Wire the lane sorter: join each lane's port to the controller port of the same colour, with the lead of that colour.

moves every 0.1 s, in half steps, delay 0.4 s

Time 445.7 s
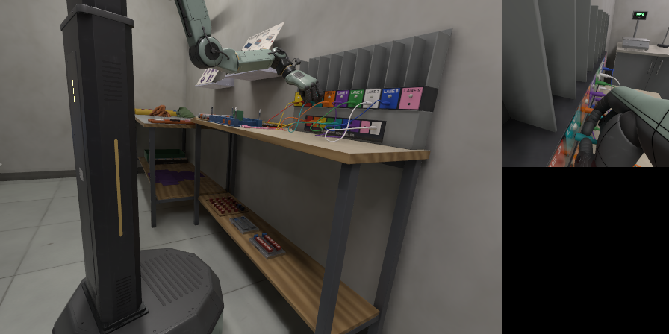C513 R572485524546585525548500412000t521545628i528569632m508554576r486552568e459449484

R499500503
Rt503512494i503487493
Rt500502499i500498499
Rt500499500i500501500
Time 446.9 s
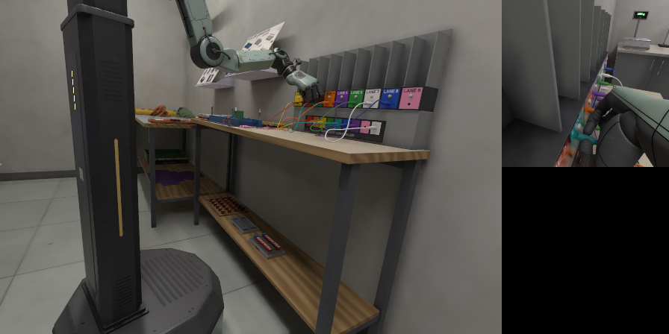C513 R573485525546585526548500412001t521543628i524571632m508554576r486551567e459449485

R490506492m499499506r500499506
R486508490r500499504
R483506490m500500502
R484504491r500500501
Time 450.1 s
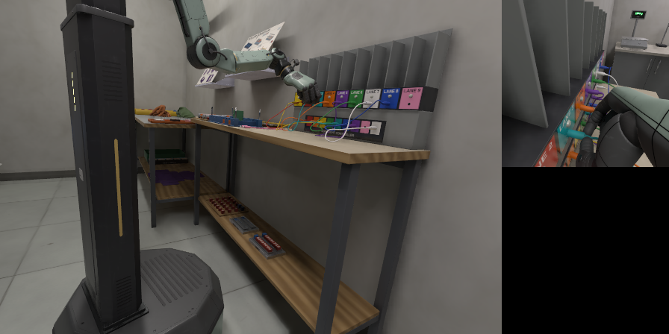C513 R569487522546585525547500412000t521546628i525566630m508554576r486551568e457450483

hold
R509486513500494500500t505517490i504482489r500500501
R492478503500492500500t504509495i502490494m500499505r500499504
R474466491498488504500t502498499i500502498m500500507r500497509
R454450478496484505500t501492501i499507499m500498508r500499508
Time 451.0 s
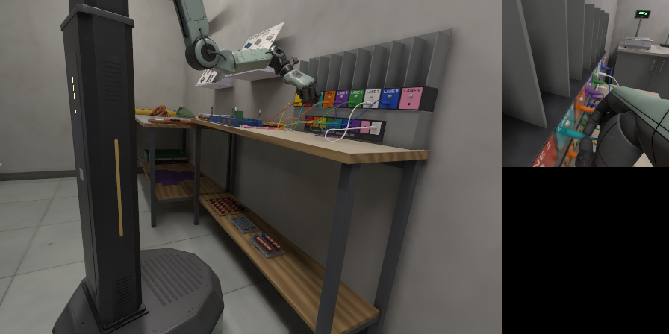C513 R566482521543586528553501415000t523547627i525567629m508553581r487549574e452452479

R461500507498464501500m500500503
R457498512499462503500m500500503
R457498515498462501500i500499500
R462498516498464501500
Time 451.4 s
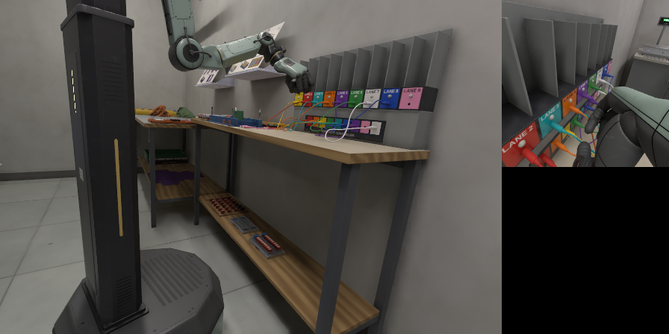C513 R553477517534587535572500431007t522538629i524575630m508553586r487548579e440455470

R466500521498464501500
R465502523498464501500
R464504525498464501500
R465504526500462500500
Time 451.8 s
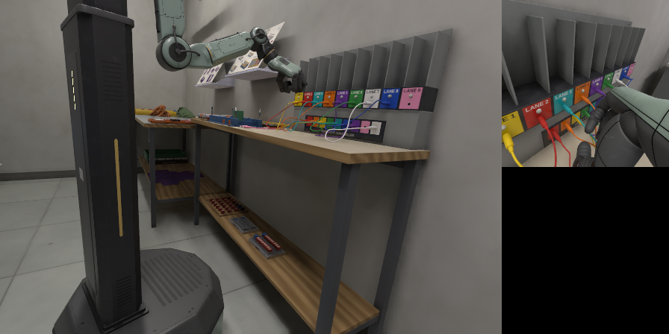C513 R543476520522588541589500454006t522538629i524575630m508552589r487548580e432456464

R465506526498462501500
R467508530498464501500
R468508531498464501500
R469508528498464501500
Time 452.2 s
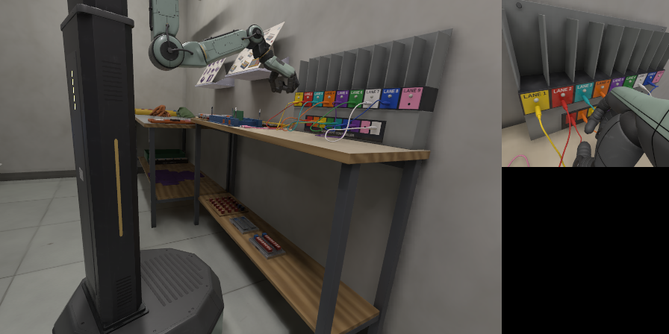C513 R535477526509589544598499481006t522538629i524575630m508552589r487548580e428456462

R471510525498464501500
R472510523498464501500
R474510522498464501500
R475512520499462498500
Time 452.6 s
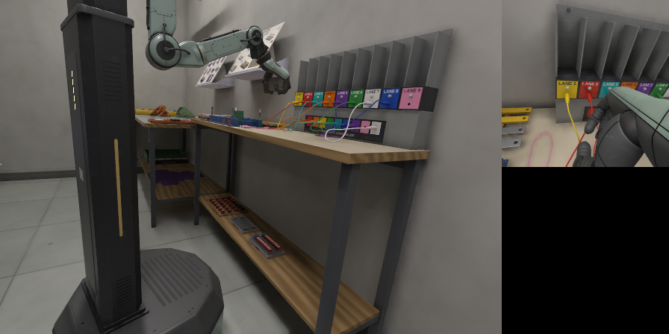C513 R527479533496590543600500509006t522538629i524575630m508552589r487548580e427456462

R476514518499462498500
R476516518498464501500
R478518517498464501500
R480520516499464498500
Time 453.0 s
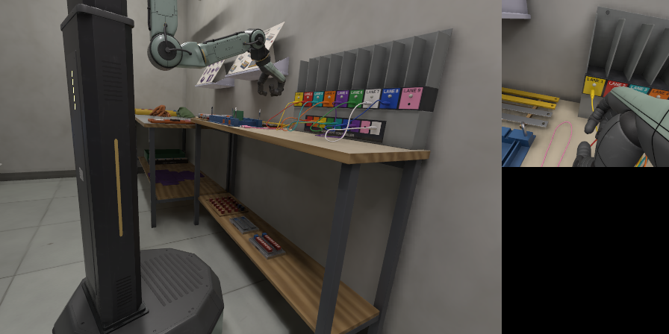C513 R520481538485591539593500537006t522538629i524575630m508552589r487548580e429456463

R481522515499464498500
R483524514499464498500
R488524511499464498500
R491524508499464498500
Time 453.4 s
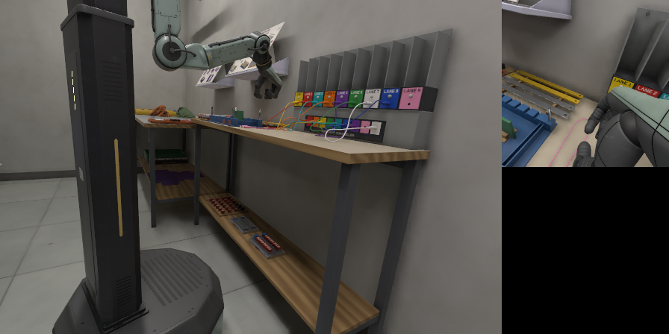C513 R514485541475591532579500562006t522538629i524575630m508552589r487548580e433456465

R493526504499464498500
R494528502497462499500
R497530502499462498500
R498532504499464498500
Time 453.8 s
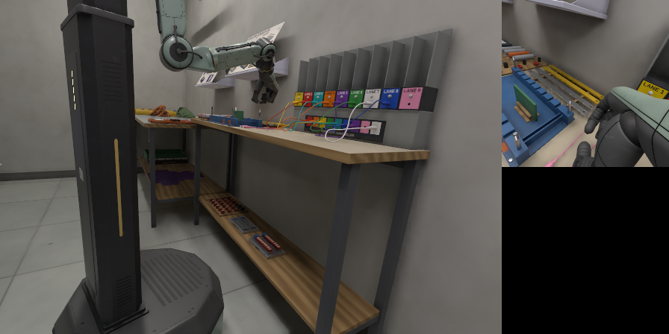C513 R510490544469592523558499581006t522538629i524575630m508552589r487548580e439455467

R497534502499464498500
R497534502499464498500
R497534502501464497500
R498532501501466497500
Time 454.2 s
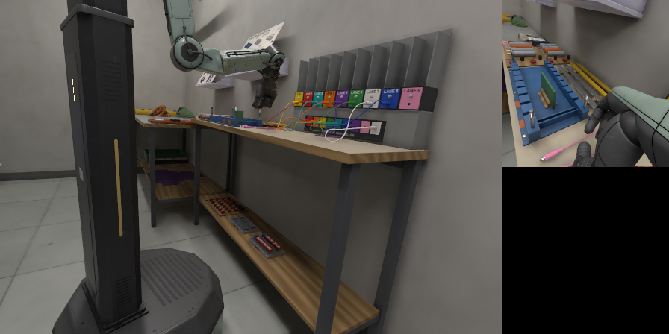C513 R509497544465593512532500595006t522538629i524575630m508552589r487548580e448454471

R498532501499468498500
R499528503499472498500
R501516502501484497500
hold
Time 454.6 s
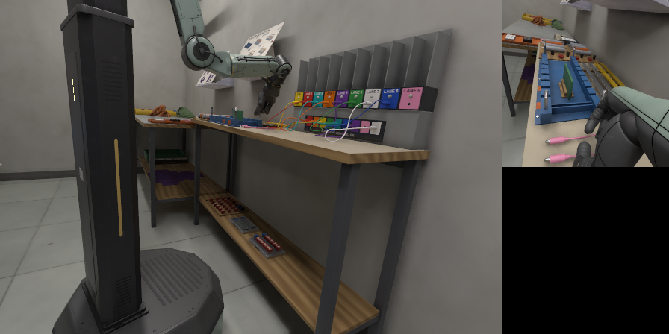C513 R508505544465593502504500600006t522538629i524575630m508552589r487548580e456452476

R499500498
hold
R500502500
R501514502499498503500
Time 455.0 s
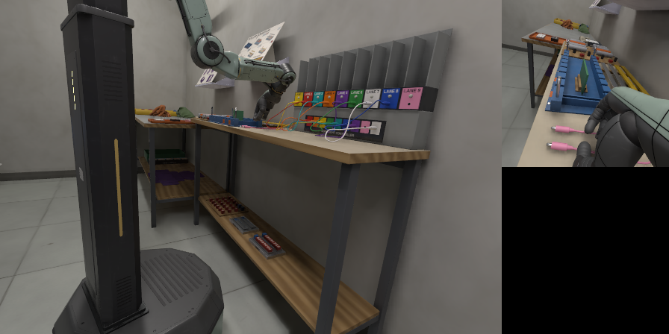C513 R509510544466594496487500599006t522538629i524575630m508552589r487548580e460450478

R503528501499494503500
R503534501
R502532499498498501500
R499526498
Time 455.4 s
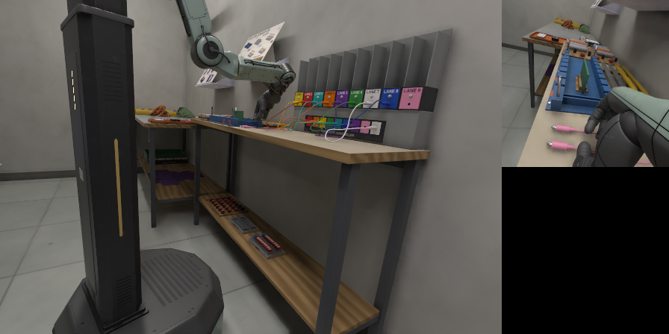C513 R508510544466594496487500599006t522538629i524575630m508552589r487548580e461450479

R500520500
R500510500
hold
Rt499501500i500498500
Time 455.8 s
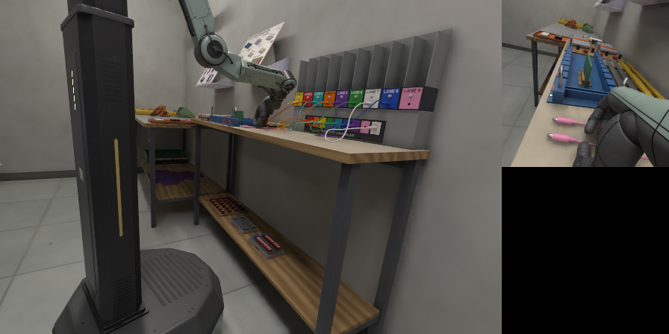C513 R509518544464593494484500599006t522538629i524575630m508552589r487548580e464448480

Rt500504498i501495498m500500497r500500497
Rt500508497i501492497m500500496r500500496
Rt501510496i502490496
R500500500t500508497m500500496r500500497
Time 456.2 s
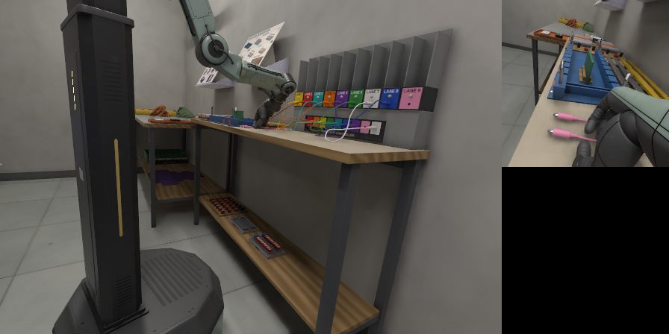C513 R509519544465593494484500599006t523538628i524574630m508552589r487548580e464448480

Rt500506499i501494498m500500496r500500497
Rt500503500i501496500m500500496r500500497
Rt499500501i500498501m500500496r500501497
Rt499500501m500500496r500501497
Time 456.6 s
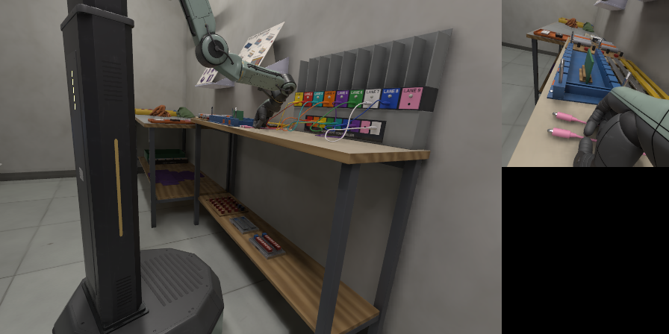C513 R509519544465593494484500599000t524547625i525566627m508552585r487548576e464448480

Rt499501501i500498500m500500496r500501497
Rt500502500m500501497r500501497
Rt500503499i500496499
R500500500t500505498i501495498m500501499r500501498
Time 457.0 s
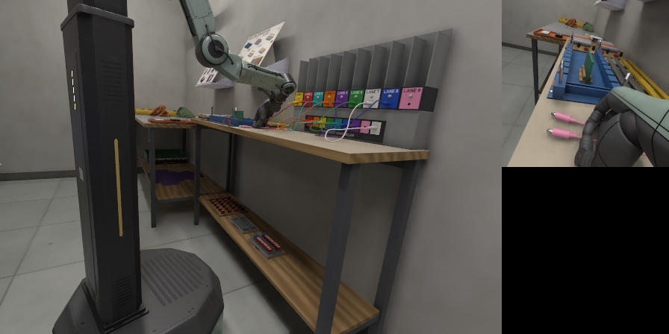C513 R509519544465593494484500599000t524548626i526565629m508553580r487549572e464448480

R500494500t500506498i501494497r500502499
R500486500t500508497i501492496
R501474502501506502500t500504498i501495498
R504464502501512504500t500503499i501496499m500500499
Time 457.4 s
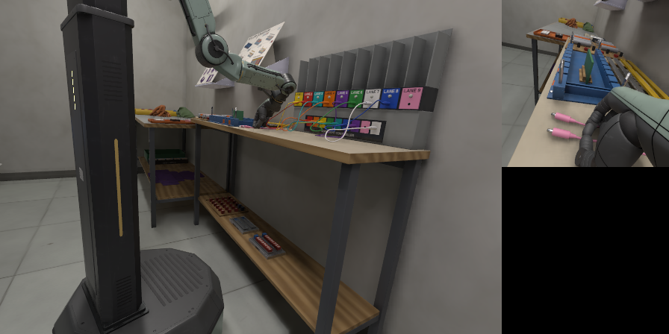C513 R509519544465593494484500599000t523548627i525564629m508553576r487550568e464448480

R508456504500516507500i501496498
R513450505499520510500t500504498
R517440508499526513500i500496498
R517430508500530514500
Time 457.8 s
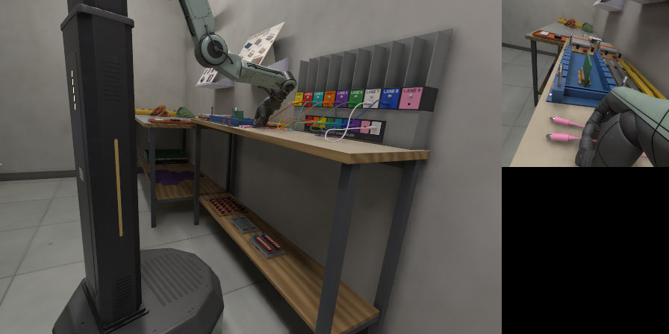C513 R509515544464593496488500599000t523548628i525564630m508554576r486552568e462449479

R518420505501530516500t500505498
R517416503504530517500t500506497i501494497
R515414504504532517500t501508496i502493496
R514416503505532518500t501509495i502492495
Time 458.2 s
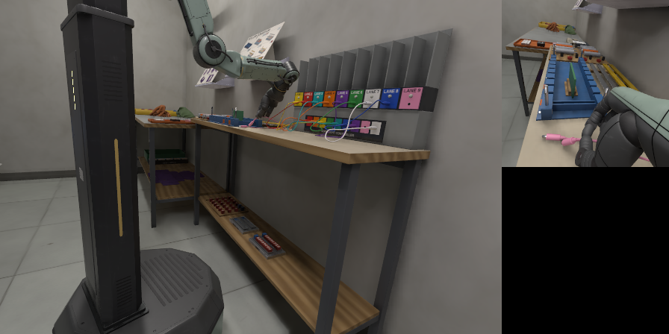C513 R512502546456590502506500600000t523548628i525563630m508554575r486552568e462449478

R511416502506530520500t501510495i502491495
R510416501508530519500t501511494i501490494
R510418501510528518500
R507418500511528519500i500490494
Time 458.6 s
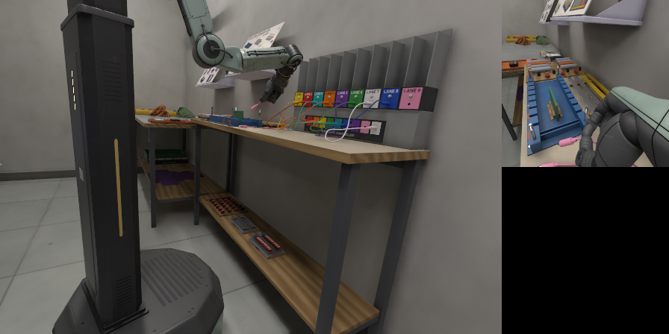C513 R515483547448584516530500595000t523549628i526563630m508554575r486552568e461450475

R506418498512526521500
R505420497513526520500
R505424497514524517500
R505430497514522517500
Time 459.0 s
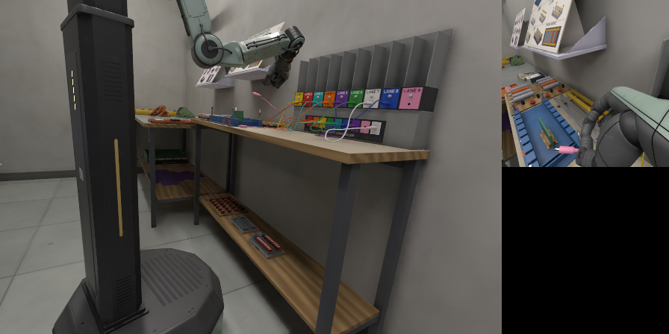C513 R517463548443574534551499586000t522550628i527562630m508554575r486552568e461450473

R501442497516520516500
R499456498513518513500t502509495i502492496m500501499r500500499
R499476498507510507500t501504497i501497498m500501497r500501497
Rt501500499i500501500m500501499r500501498
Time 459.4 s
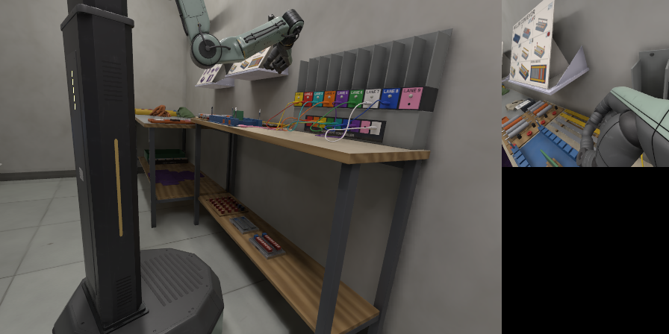C513 R518445548442562552567500574000t522549628i525562630m508554575r486552568e460451472

R501500502501500502500t500500499m500499503r500499502
Rm500498506r500498505
R500504500t500500499m500499506r500498505
R494520499498496497500t500497500i500503500m500499505r500498505
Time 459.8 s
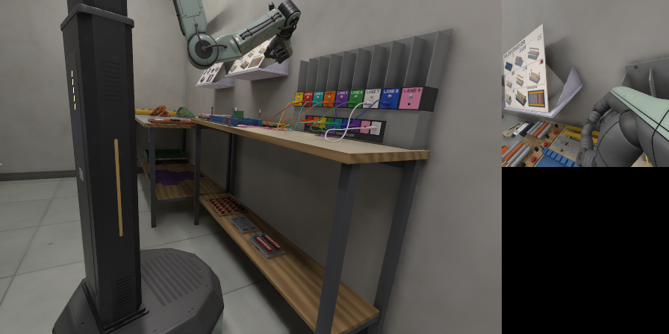C513 R518437548443553563574500567000t522549628i526562630m508555573r486553566e458452470

R490538499494492494500t500492501i499509501m500500507r500499506
R487556502492488491500t501489501i499512501m500499509r500499507
R484572501489488488500i498509500m500500507r500499506
R481584501487486487500r500499504
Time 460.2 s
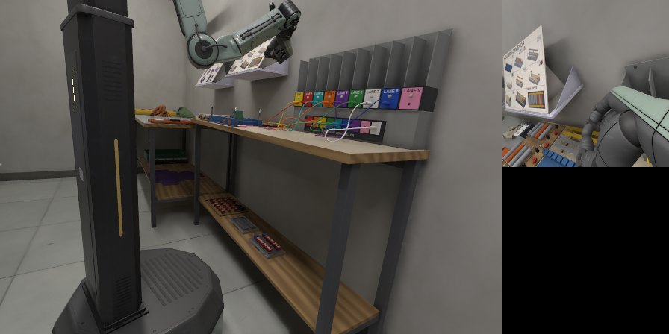C513 R518438548443553563574500567000t522548628i526564630m508553579r487550571e457452470

R479590502486484486500t500499500i499501500
R478594503486484483500
R478594503488486482500
R478590503489486483500t500501500i500499500
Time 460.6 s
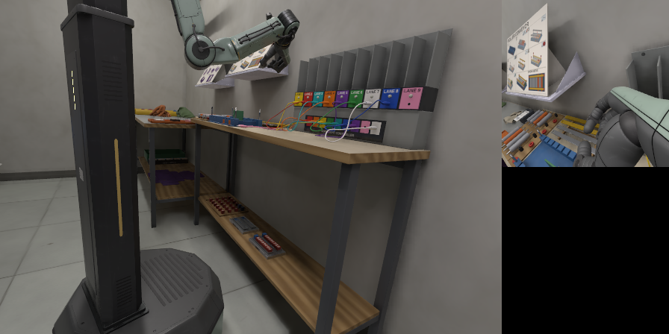C513 R515452548442562553568500574008t522537628i524576631m508552589r487549579e453453470

R479588502489486483500
R481586501489488483500
R481584501490488485500
R479582502493488486500
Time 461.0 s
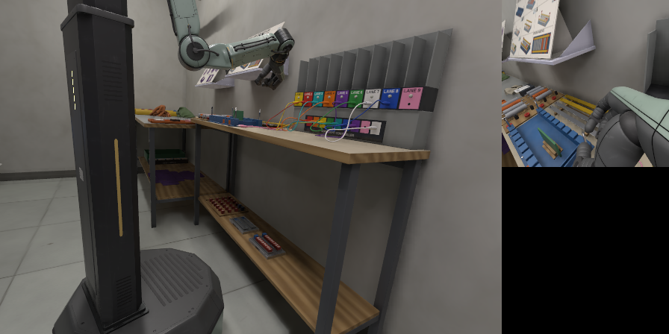C513 R510474548445573540558500581008t522537628i524576631m508553589r487548580e448454470

R480578499494488487500
R483570497495488489500
R485562496496488491500
R491536497497492495500
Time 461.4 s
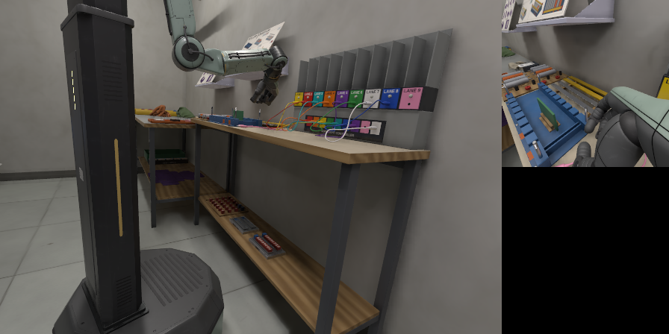C513 R506493548450582528549500587007t522538629i524575631m508553589r487548580e444455469

R497510499
hold
hold
hold
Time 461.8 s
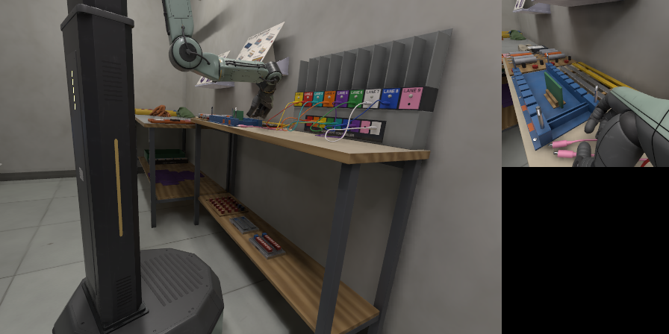C513 R502509547454586521541500591007t522538629i524575631m508553589r487548580e443455469

R489514502500504500500
R482528505500508500500
R482534505500508500500
R485536503
R491534501502502499500
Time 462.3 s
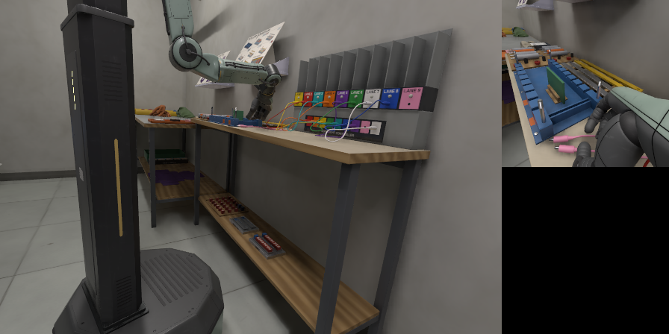C513 R502509547454587520541500591007t522538629i524575631m508553589r487548580e442455469

R497524502
R498512501
hold
hold
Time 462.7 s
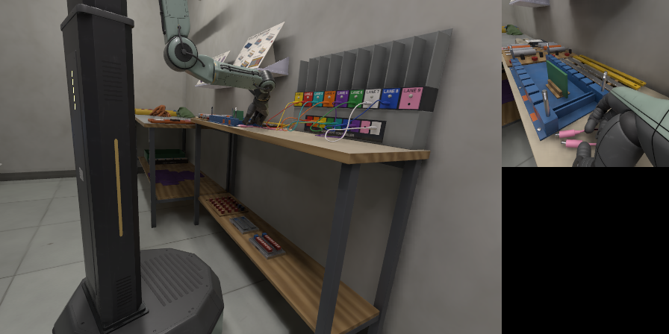C513 R498517548455586522544500590007t522538629i524575631m508553589r487548580e439455468

Rt499500501
hold
Ri500499500
R500504500t499503500i500495500
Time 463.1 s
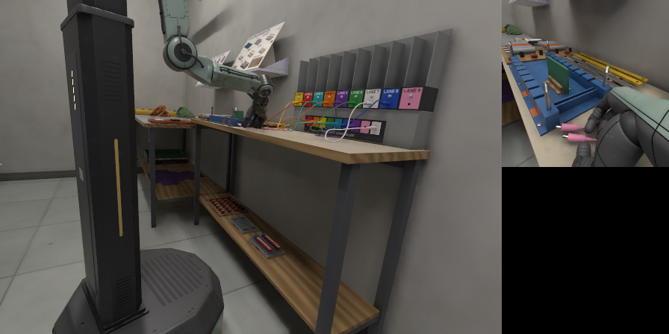C513 R498519548455586523545499589007t523538628i524575631m508553589r487548580e439455468

R500502500
Rt499503500i500495500
Rt500503500i501495500
Ri501495500
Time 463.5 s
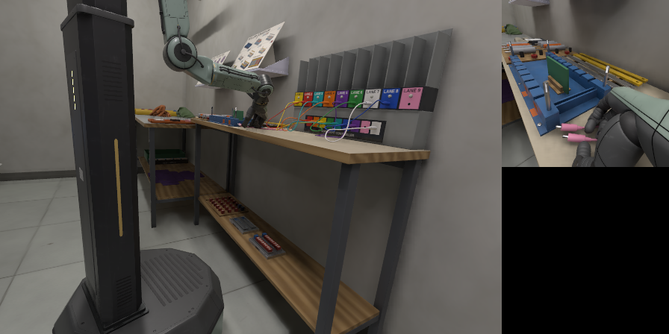C513 R498519548455586523545499589007t523538628i524575631m508553589r487548580e439455468

Rt500503500i501495500
Rt499499500i500499499
Rt499503499i500496498m500500499r500500499
Rt500506497i501493496m500500496r500500496
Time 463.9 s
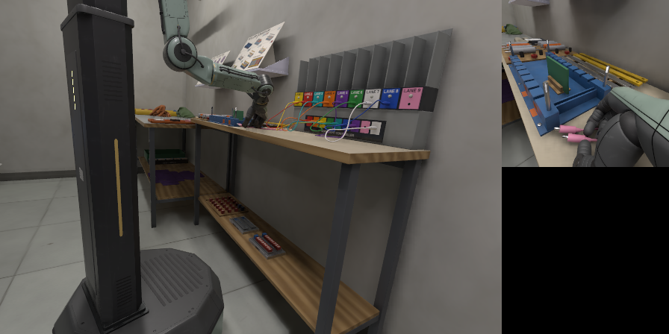C513 R498519548455587523545499589000t523541628i525569631m508553589r487548580e439455468

Rt500508497i501492496
Rm500500496r500500496
R500500500m500500496r500500497
R500492500498502501500t500508497m500500496r500500497
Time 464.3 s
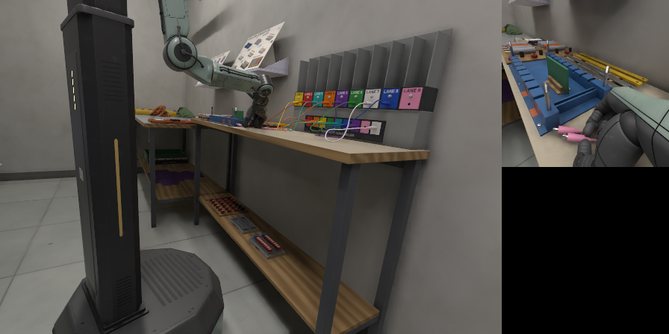C513 R498519548455586523545499589000t523542628i525566630m508553588r487548579e439455468

R500482500500506500500i502492496m500500496r500501497
R506466498500514500500t500506498i501494498m500500496r500501497
R510454493500522500500t500504498i501496498m500500496r500501497
R515444487500528500500m500501497r500501497
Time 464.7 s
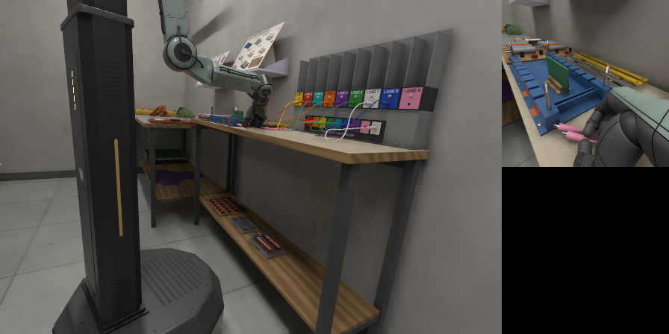C513 R498518548455586523545500589000t523542628i525566630m508553583r487548574e439455468

R519436485500532500500t501505497i501495497r500501498
R524438482500536500500t501506497i501494497m500501499r500501498
R526444478500538500500r500502499
R530454473500536500500t500507496i501493496m500500499
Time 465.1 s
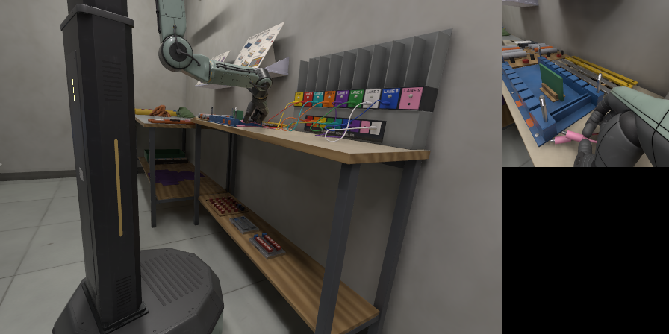C513 R500510548459587528556500583000t522543629i525566631m508553578r487549570e433456465

R532466469500536500500t501508496i502492495
R534474465500536500500
R536478461500536500500t501508496i501492496
R536484457500536500500
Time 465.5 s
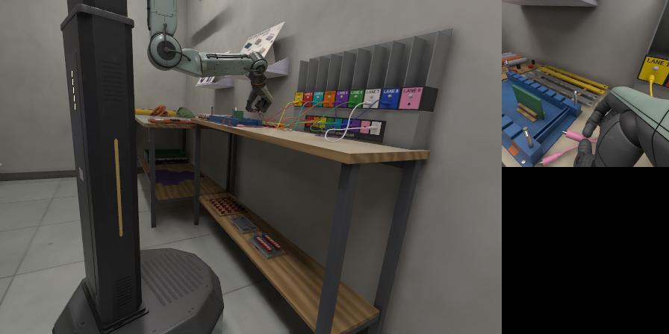C513 R506497543468587539577500564000t522543629i525566631m508554576r487551568e426456461

R536490454500536500500
R536498454500536500500
R536502454497536499500
R538504453497536499500
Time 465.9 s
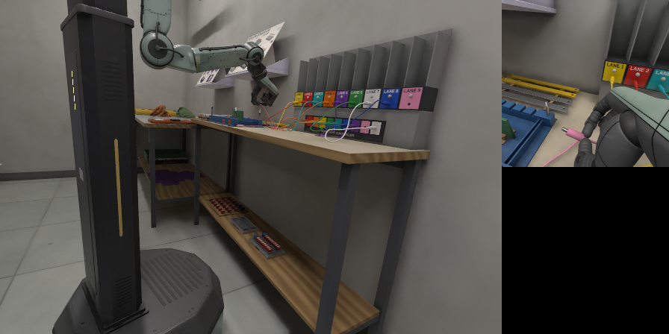C513 R515491535480586546592500539000t522544628i525563629m508554576r487552568e421456459

R537504451499536498500t501506498i501496498m500500501
R536506449499538498500t501503499i500498499m500500502r500499502
R536506449500538500500m500499504r500498503
R533506449498536501500
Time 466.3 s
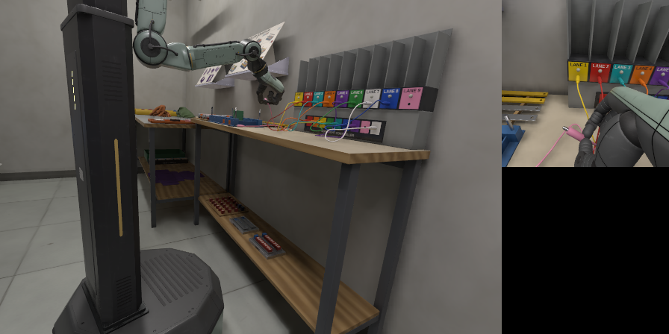C513 R523490525494586550599500512000t522544628i525563630m508554576r487552568e418455458

R531508450497538499500t501504499i501497499m500499504r500499503
R528510452499538498500i501496498m500500502
R525510454499536498500t501505498r500500501
R522512454498536501500t501506497i501495497m500501499r500500499
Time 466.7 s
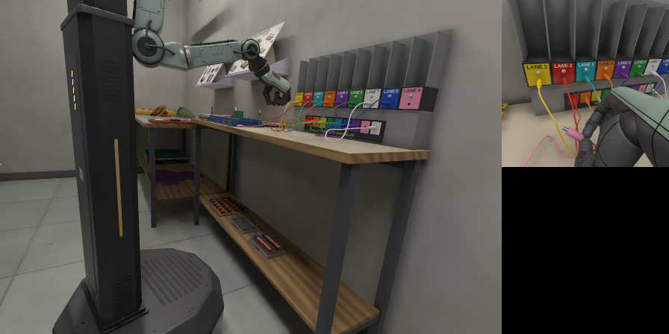C513 R532491513508586550599501484000t522544628i525563630m508553579r487550570e416455458

R523512456498538501500
R523514456497538499500t501507497i501493497m500500497r500501498
R523516458497538499500
R519518461498538501500t501508497i501492496m500500497r500501497
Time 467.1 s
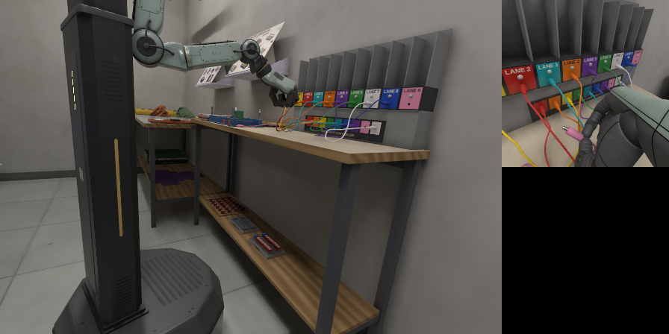C513 R539493502522586546590500457000t522545628i525564630m508553581r487550572e416455458

R519518463498536501500
R515522466498536501500
R513524469498538501500
R513524472500538500500
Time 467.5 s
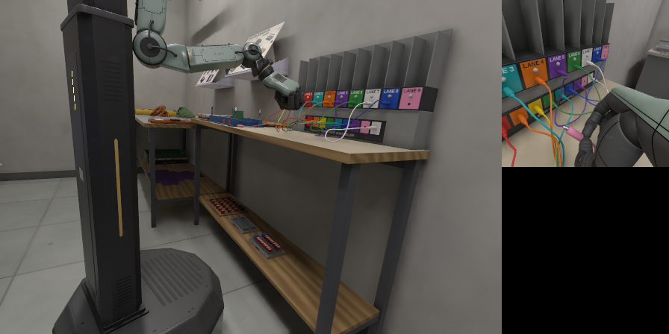C513 R544496492534586537574500432000t522545628i525563631m508553578r487551570e420456459

R509526474500536500500
R504528478498534501500
R502526482498532501500m500501499r500501499
R501516490500520500500t501507497i501494497
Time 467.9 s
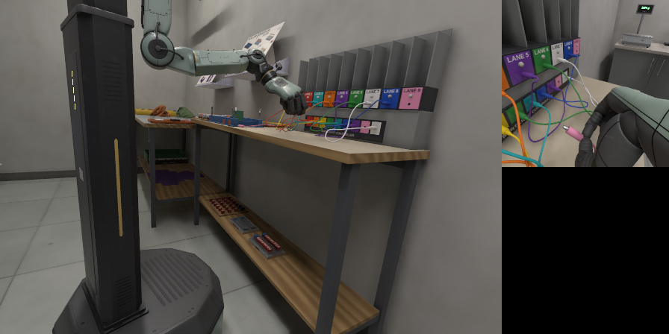C513 R548500484543587526551501414000t522545629i525563631m508553577r487551568e426456461

Rt501504498i501496498
Rr500500501
Rm500499501r500499501
R500500500498502501500
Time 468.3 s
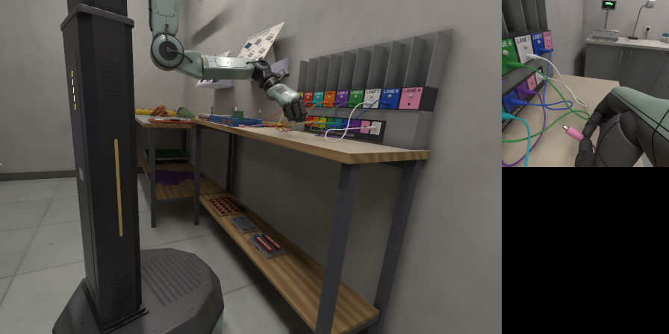C513 R549506479548586515529500404000t522545629i525563631m508554576r487552568e431456464

R497502492498510501500
R492504484500520500500
R487506473502530499500
R485506467501534497500
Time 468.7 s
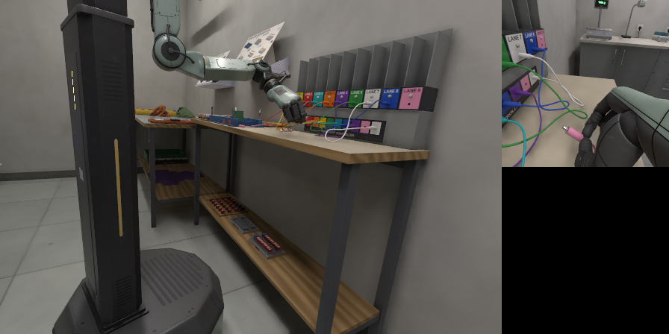C513 R549506479548586514527500404000t522545629i525563631m508554576r487551568e432456464

R487506463499536498500t501505498m500500501r500500501
R492506460500536500500t501504498
R501506456499536498500t501505497i501495497
R509504456499536498500t501505498m500500499
